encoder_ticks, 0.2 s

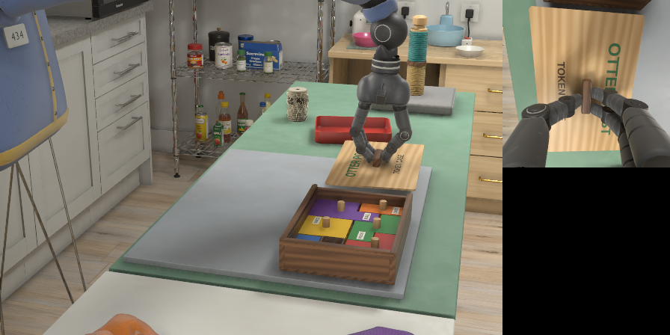R joints 105 -2 -118 67 -69 27 -13, 877 149 92, -3 0 -100, -99 11 3, 11, tips 0 -17 177, 15 16 179, -15 17 178. Torso joints 612. Camera 889 -1516 643, -16 93 -34, 98 17 0
3247,2021,701,2812,1263,2351,1897,11,0,-17,177,15,16,179,-15,17,178,612

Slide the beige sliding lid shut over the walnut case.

3256,2049,707,2844,1259,2350,1897,0,0,-5,172,15,6,175,-15,9,175,612
